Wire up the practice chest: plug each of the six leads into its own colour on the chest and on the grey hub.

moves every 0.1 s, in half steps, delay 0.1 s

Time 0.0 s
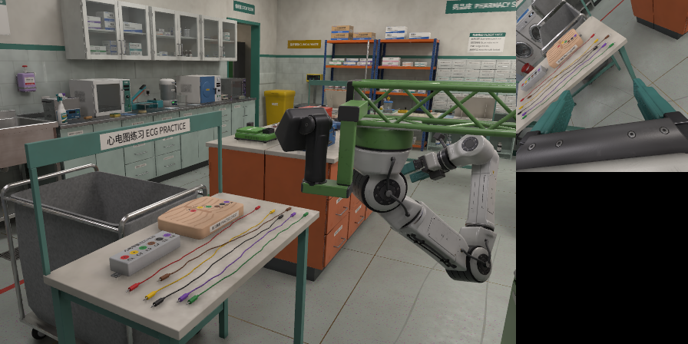C515 R621586574435553555574531559094e646628505

hold
R500496500
R500484500e500484500
R500468500e499468498
R500454500e500456500
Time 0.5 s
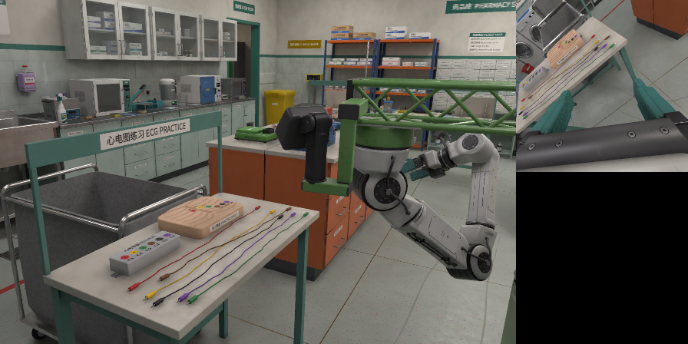C515 R621583574435552555574531559094e646626505

R500446500e504450502
R500444500e507448503
R500452500e503454501
R500460500e499460498
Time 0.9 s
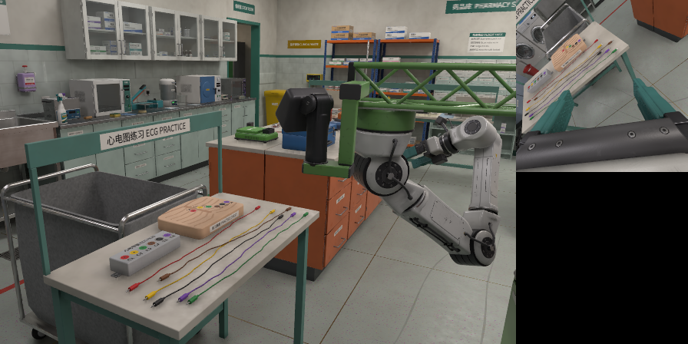C515 R621572574435553555574531559094e647616505

R500460500e497460499
R500456500e500458500
R500458500e500460500
R500462500e499462498
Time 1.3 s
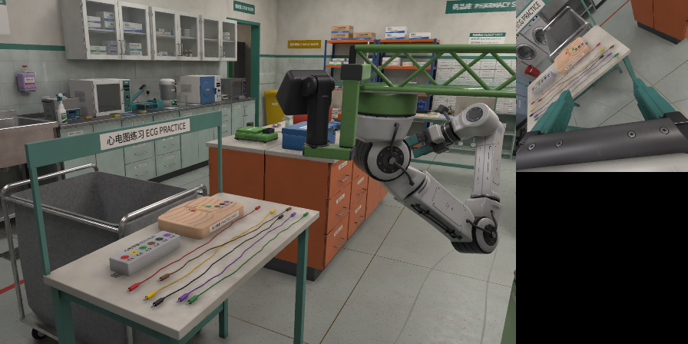C515 R621563574435553555574531559094e647605505

R500468500e493466497
R500480500e491478496
hold
hold
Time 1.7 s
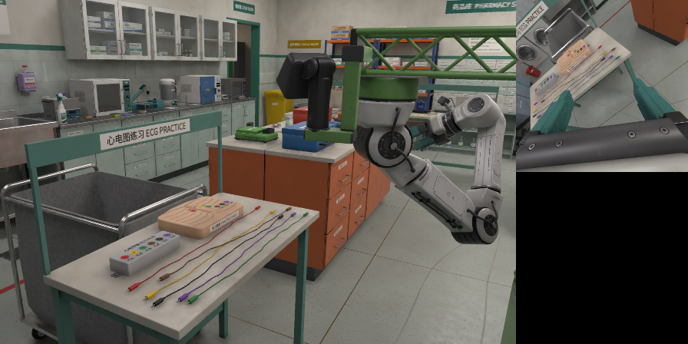C515 R621558574435552555574531559094e646600505

hold
hold
hold
B500499500
B501493500
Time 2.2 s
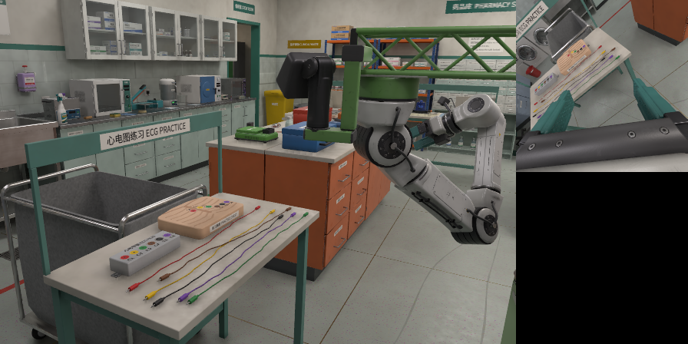C515 R621558574435552555574531559094e646600505

B502481500
B502469500
B503461500
B503457500
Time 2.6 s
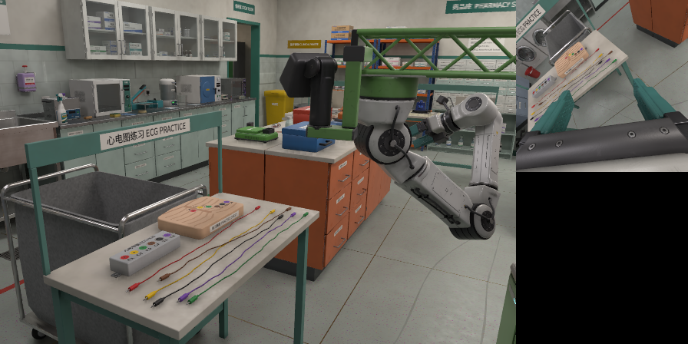C515 R624558586435552555574531559094e649600517

B503458500
B503464499
B502474499
B501487500
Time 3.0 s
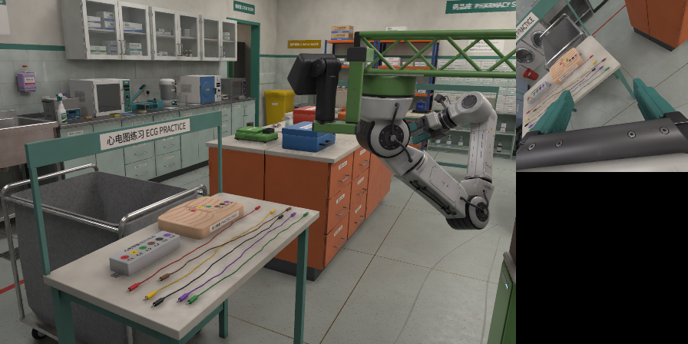C515 R629558601435553555575531559094e654600532

hold
hold
hold
hold
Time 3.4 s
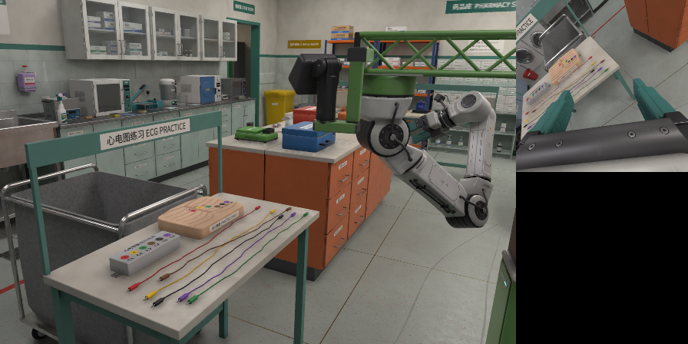C515 R629558602435553555574531559094e654600532

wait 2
R497498502500498500500
R489496505501496502500
R478494509499492503500
R466492514500488504500e504492514
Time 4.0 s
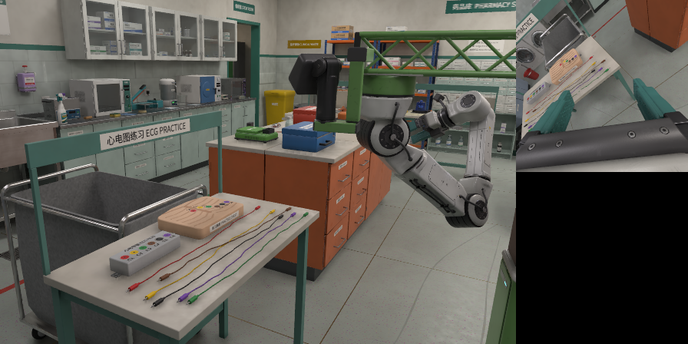C515 R628558602434552554574532560094e654600533

R455488519501482506500e506490517
R446486519501478509500e503488524
R434484522499476510500e501486532
R423482524498472513500e502484537
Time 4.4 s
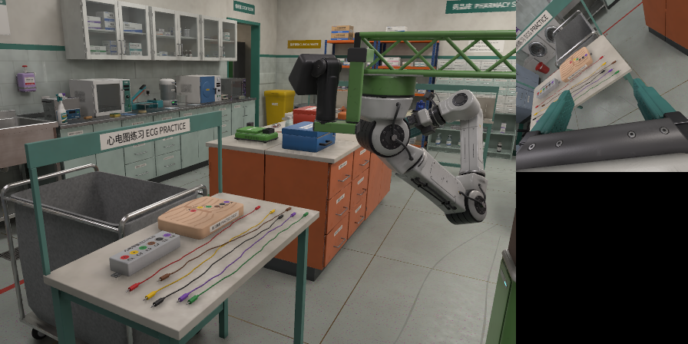C515 R619556605426549545564534568094e655598537

R415482522497470514500e500484542
R406480519496468517500e498482546
R397478517493466519500e496480550
R389478515488464519500e492480555
